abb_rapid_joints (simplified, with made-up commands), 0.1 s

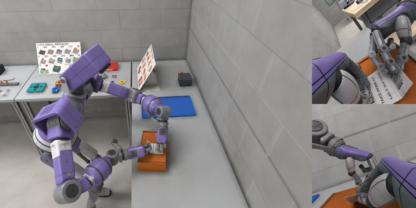R joints 53 58 -70 126 -47 -39 151, 464 -63 107, 44 78 -45, 88 -29 37, 0, tips 14 42 124, 23 50 125, 7 58 124, -10 43 55. L joints 89 14 -60 74 80 -73 -40, 541 -61 96, 0 0 -100, -4 100 0, 16, tips 15 -31 124, 23 -62 125, 6 -62 125, -10 -40 66. Torso joints 417. Base. Camera 578 -895 1093, -6 78 -62, 100 8 0
T_ROB_R: MoveAbsJ [53.3,57.8,-70.1,126.4,-46.7,-39.4,151.1], v10, fine, tool0;
T_ROB_R: g_MoveTo 0.0;
T_ROB_R: Set_thumb [14.4,41.7,123.6];
T_ROB_R: Set_index [22.9,49.9,125.2];
T_ROB_R: Set_middle [6.5,57.8,124.5];
T_ROB_R: Set_ring [-10.0,42.8,55.3];
T_ROB_L: MoveAbsJ [88.8,14.1,-59.6,74.4,79.7,-72.7,-39.6], v10, fine, tool0;
T_ROB_L: g_MoveTo 15.7;
T_ROB_L: Set_thumb [14.8,-31.2,124.3];
T_ROB_L: Set_index [23.4,-61.7,125.0];
T_ROB_L: Set_middle [6.3,-62.0,125.3];
T_ROB_L: Set_ring [-9.9,-40.3,65.9];
Set_torso [417.4];
Set_base [0.0,0.0,0.0];

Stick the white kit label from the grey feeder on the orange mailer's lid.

T_ROB_R: MoveAbsJ [53.3,57.9,-70.1,126.5,-46.7,-39.4,151.1], v10, fine, tool0;
T_ROB_R: g_MoveTo 0.4;
T_ROB_R: Set_thumb [17.9,50.0,121.3];
T_ROB_R: Set_index [21.8,42.0,122.2];
T_ROB_R: Set_middle [6.2,54.5,123.1];
T_ROB_R: Set_ring [-9.9,42.0,55.8];
T_ROB_L: MoveAbsJ [87.5,15.2,-60.0,77.6,78.9,-72.4,-37.7], v150, fine, tool0;
T_ROB_L: g_MoveTo 15.1;
T_ROB_L: Set_thumb [15.5,-31.6,124.3];
T_ROB_L: Set_middle [6.3,-61.9,125.9];
T_ROB_L: Set_ring [-9.9,-40.3,66.0];
Set_base [0.1,0.2,0.0];
